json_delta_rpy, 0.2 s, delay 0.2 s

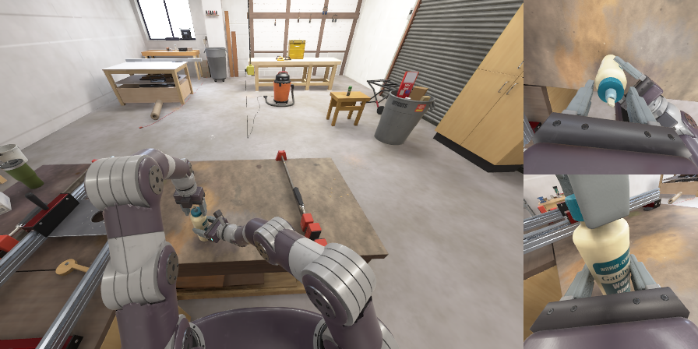R 482 251 96, 45 85 -28, 89 -47 1, 61. L 478 250 195, 0 0 -100, -6 -100 0, 59. Camera 27 -2 773, 76 -3 -65, -4 -100 0

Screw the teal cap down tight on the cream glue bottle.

{"right": {"grip": 0.54}, "left": {"position": {"x": -0.1, "y": 0.0, "z": 0.0}, "rotation": {"roll": 0.0, "pitch": -0.2, "yaw": -0.2}, "grip": 0.33}}
